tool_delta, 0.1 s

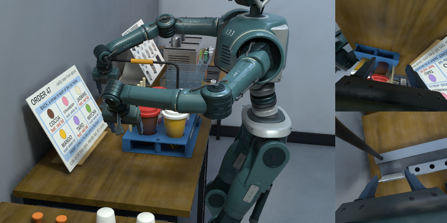R -255 691 1932, 6 93 37, 99 0 -15, 72. L -126 623 1363, 12 82 56, -98 1 19, 83. Base. Camera 769, 1 38 93, 100 -1 0

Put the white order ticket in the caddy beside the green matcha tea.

R499500503500500500497 L500500500 B500500500
